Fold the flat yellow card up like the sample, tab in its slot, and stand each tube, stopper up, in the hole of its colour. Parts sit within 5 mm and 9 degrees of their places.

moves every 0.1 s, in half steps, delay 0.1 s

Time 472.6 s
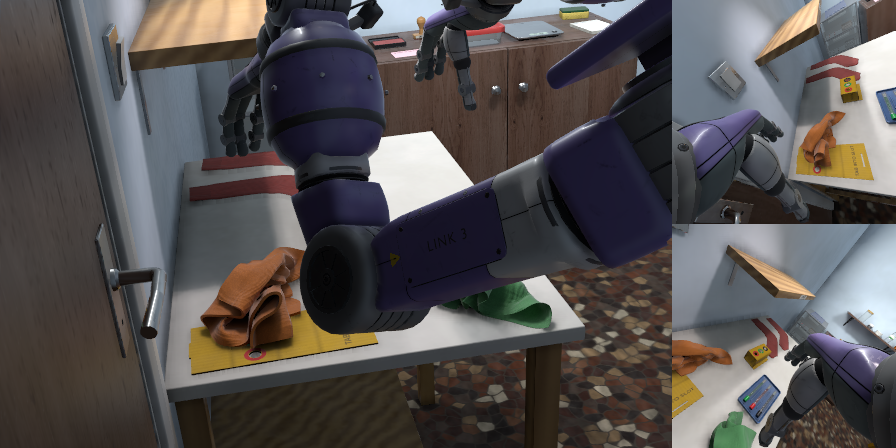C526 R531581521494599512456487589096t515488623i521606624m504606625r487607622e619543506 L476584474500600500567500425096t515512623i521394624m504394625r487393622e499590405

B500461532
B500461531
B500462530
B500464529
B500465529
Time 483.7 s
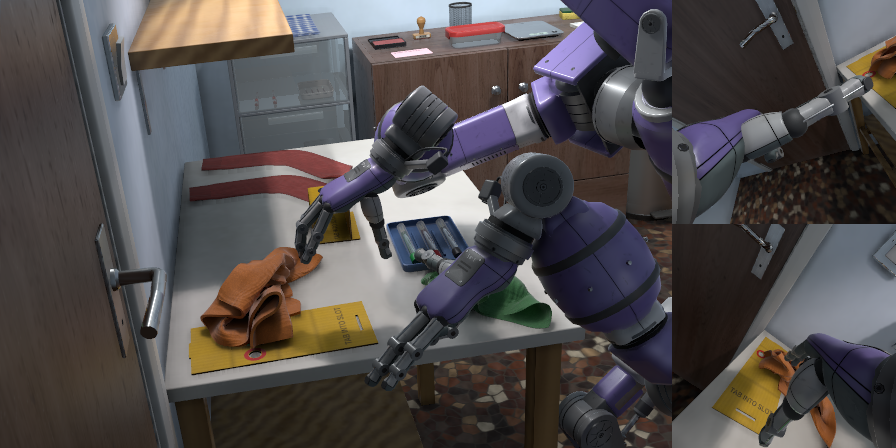C526 R492636508487599497402487483096t515488623i521606624m504606625r487607622e522632578 L521639443500600500590500543060t623481541i520465571m504347602r483355598e590646435

Li500497497 E615458
Li501497497 E632452
Li501497497 E635450
Li501497497 E622455
E596464
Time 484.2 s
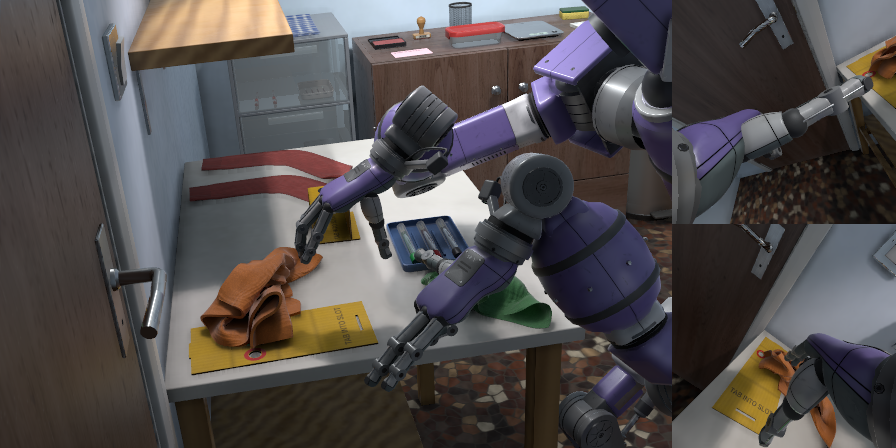C526 R492636508487599497402487483096t515488623i521606624m504606625r487607622e522632578 L521639443500600500590500543063t623481541i521460565m504347602r483355598e590646435

E560478
hold
hold
hold
hold
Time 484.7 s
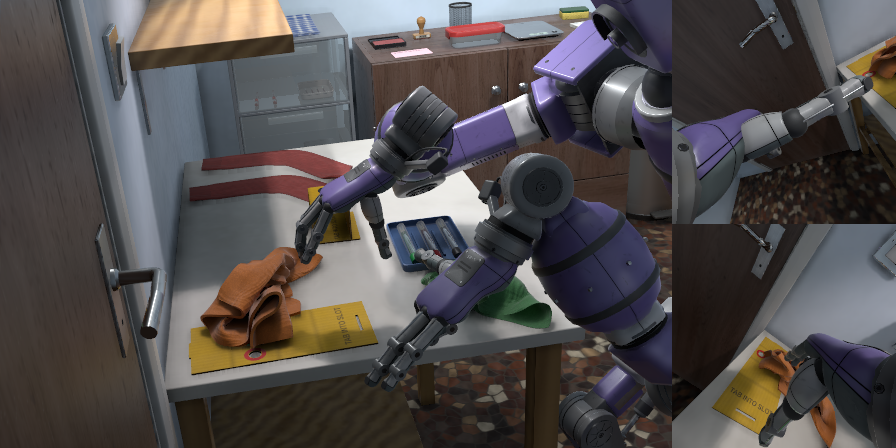C526 R492636508487599497402487483096t515488623i521606624m504606625r487607622e522632578 L521639443500600500590500543063t623481541i521458564m504347602r483355598e590646435

hold
hold
R494500501 L497500506500508500500
R486502499 L494500511498516498500e502488488
R474502499 L486500518497528493500e502472476
R465502500 L483500525496538491500e502460470
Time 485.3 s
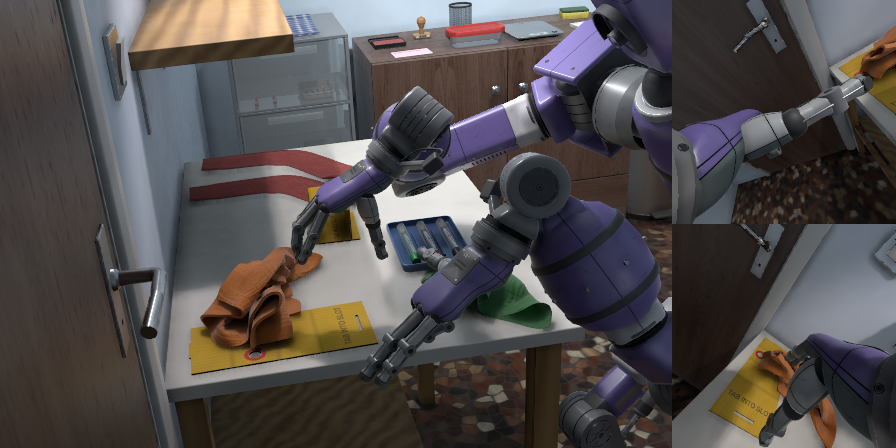C526 R489636508487599498402487483096t515488623i521606624m504606625r487607622e522632578 L520639446503600499595498532063t623481541i521458564m504347602r483355598e590643432

R459502500 L480500529496546491500e500456469
R455504502 L480500533496548489500e495452473
R455504500 L480498533498548489500e487456483
R457502500 L480498533498548489500e480468498
R457502500 L480498533498550491500
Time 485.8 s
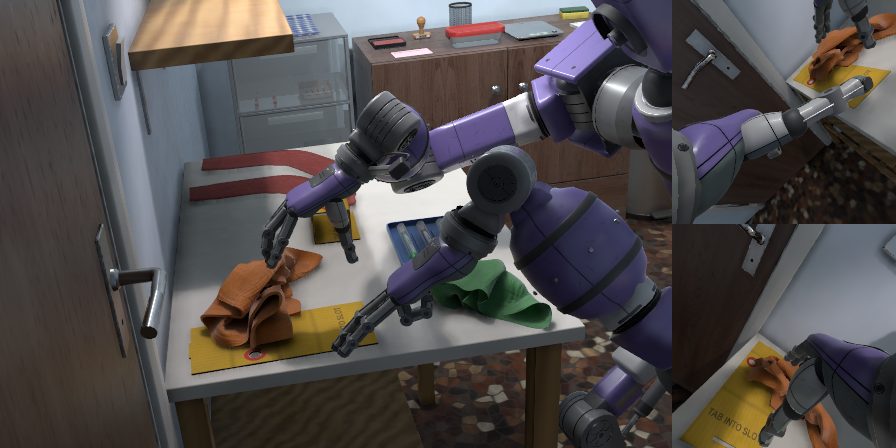C526 R477637509487599498402487483096t515488623i521606624m504606625r487607622e522630578 L515639454511599492599489489063t623481541i521458564m504347602r483355598e587631427

R455502500 L479498535496550491500
R455504500500502500500 L480500533496548489500
R457504500 L480500533496548489500
R459506500 L480500533496550491500
R463508501 L482500533496548491500
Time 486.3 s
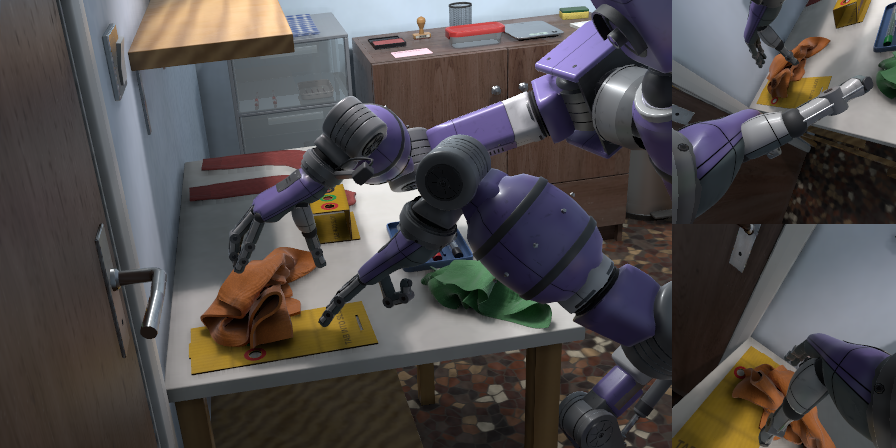C526 R466638509488599498402488483096t515488623i521606624m504606625r487607622e521628576 L509639462514597482582478446063t623481541i521458564m504347602r483355598e578625434

R467512500 L482500533496548489500
R472516499 L479502535496548489500e468464531
R474520499 L477514538496546491500e471458527
R476520500 L476528540496544491500e474460528
R478520500500500500500 L476542540498540491500e476470532
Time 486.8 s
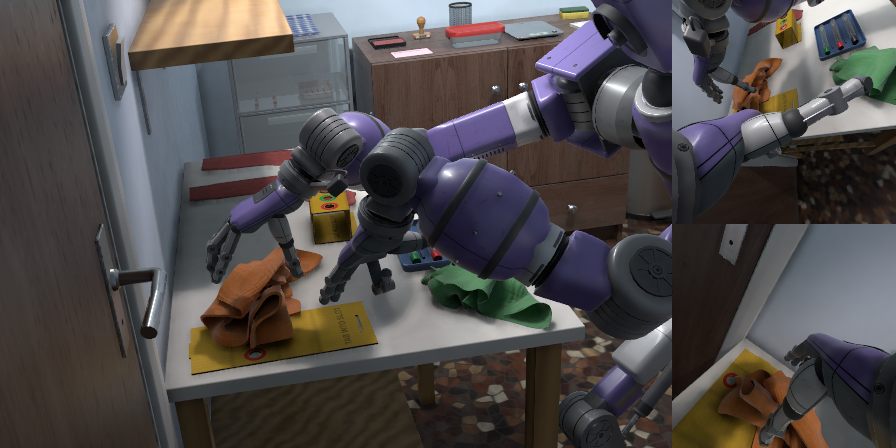C526 R458642508488599498402488483096t515488623i521606624m504606625r487607622e521629574 L504642472513595472549469418063t623481541i521458564m504347602r483355598e570616442

R479518502 L476550540497536493500e474484540
R484514501 L480544531499526496500
R488508500 L488530522498516498500
L494514509500508500500
hold
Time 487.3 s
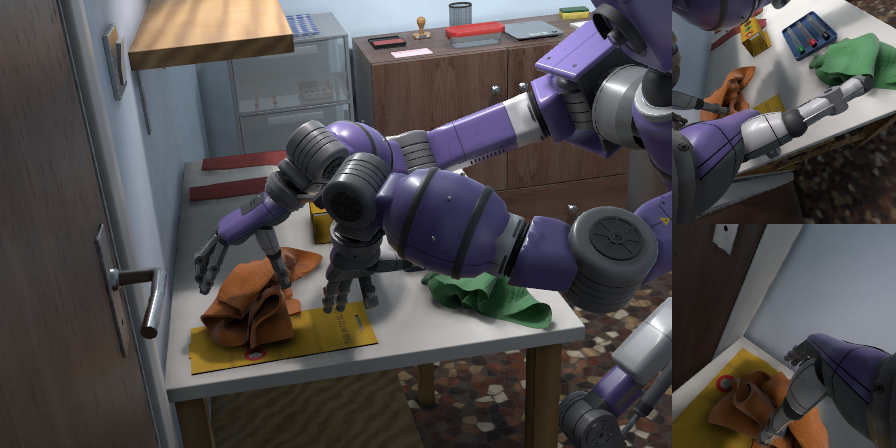C526 R454645509488599498402488483096t515488623i521606624m504606625r487607622e521629573 L499651479511594468529466411063t623481541i521458564m504347602r483355598e565614450

L500500500500500500500
hold
R500502500 L500502500
R500514500 L500510500
R498528500 L498522500
